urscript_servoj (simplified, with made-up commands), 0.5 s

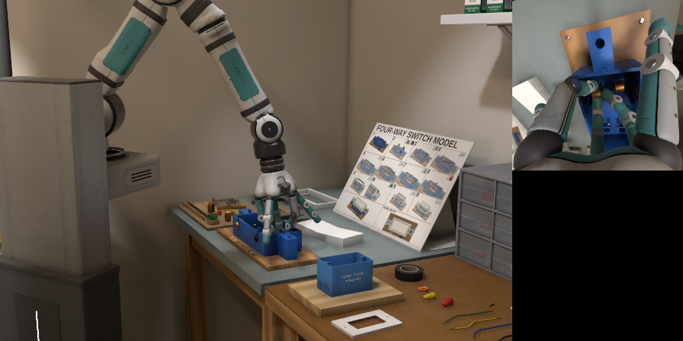R joints 61 25 127 -14 19 -129, 261 -402 49, 1 -17 -98, 17 97 -17, 12, tips 0 -12 146, 100 -32 140, 7 11 146, -10 13 146, -100 -33 140. Torso joints 777. Base. Camera -1103 -1153 521, 84 51 -20, 52 -86 -1
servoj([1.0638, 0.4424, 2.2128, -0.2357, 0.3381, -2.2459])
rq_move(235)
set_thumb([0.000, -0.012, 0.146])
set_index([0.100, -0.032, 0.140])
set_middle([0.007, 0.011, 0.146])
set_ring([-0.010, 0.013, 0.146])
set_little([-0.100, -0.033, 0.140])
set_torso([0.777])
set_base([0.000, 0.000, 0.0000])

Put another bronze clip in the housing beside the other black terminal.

servoj([1.0631, 0.4483, 2.2121, -0.2243, 0.3410, -2.2560])
rq_move(255)
set_thumb([-0.001, -0.007, 0.143])
set_index([0.100, -0.032, 0.141])
set_middle([0.003, 0.010, 0.145])
set_ring([-0.002, 0.005, 0.140])
set_base([0.000, 0.000, -0.0002])
